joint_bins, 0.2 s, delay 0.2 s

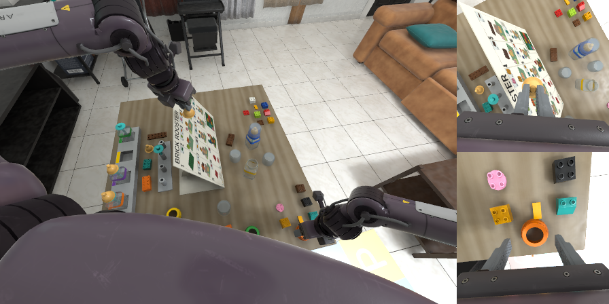R joints 80 63 -125 127 -53 -29 -59, 288 -222 56, 0 0 -100, 41 -91 0, 74. L joints 126 62 -117 119 -73 1 -42, 511 270 325, 34 -6 -94, -15 -99 1, 11. Torso joints 780. Base. Head 14 57. Camera 145 39 717, 51 12 -85, 25 -97 1

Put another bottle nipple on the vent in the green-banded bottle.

128 128 128 128 128 128 128 171 134 144 131 112 110 124 129 20 128 128 128 128 128 128
